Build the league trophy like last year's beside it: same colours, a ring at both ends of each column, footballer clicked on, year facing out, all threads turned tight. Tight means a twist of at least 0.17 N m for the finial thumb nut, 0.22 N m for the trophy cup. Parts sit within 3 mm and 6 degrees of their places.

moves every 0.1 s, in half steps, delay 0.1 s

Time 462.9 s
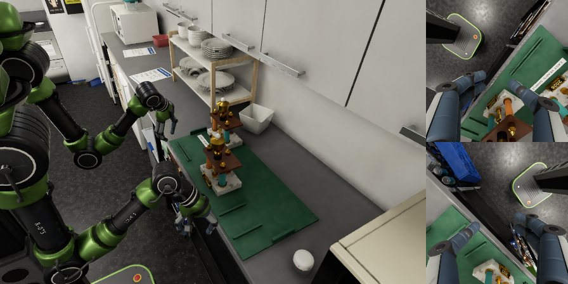C538 R488676362500600500400500510059t500462646i512538647m488538647e404663330 L444667473500600499552501586038t500528645i512473647m488473647e370663435

L386550545501492498500
L403546537503494500500
L428538526502494501500
L455526515
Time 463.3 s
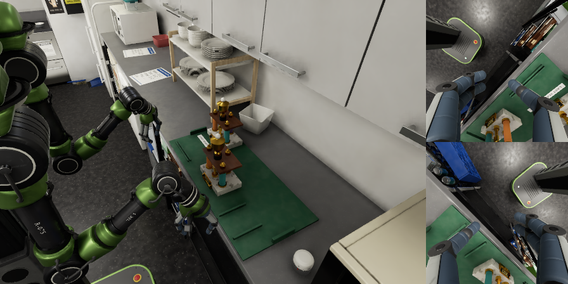C538 R488676362500600500400500510059t500462646i512538647m488538647e404663330 L427675480500600500548500588038t500528645i512473647m488473647e354663429

L478514507
hold
hold
hold
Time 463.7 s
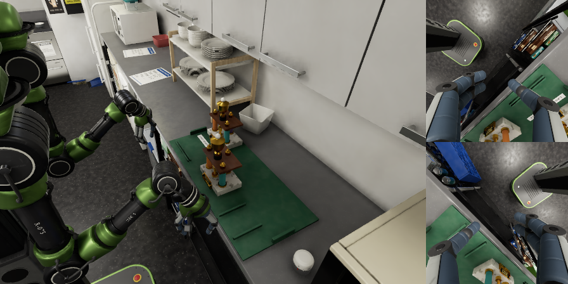C538 R489676362500600500400500510059t500462646i512538647m488538647e404663330 L425676481500600500548500588038t500528645i512473647m488473647e352663427

hold
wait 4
L500500497
hold
hold
